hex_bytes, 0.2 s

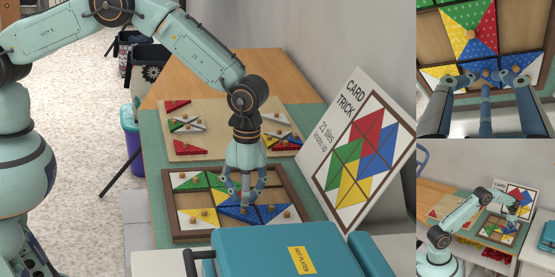R 94 782 1365, 0 100 0, 86 0 -50, 23, tips 0 -20 147, 17 10 146, -17 10 147. Base. Camera 842, 1 42 91, 100 -2 0

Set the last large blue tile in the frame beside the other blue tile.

80180177A7F3807800D67800800800800800800800800800800800800
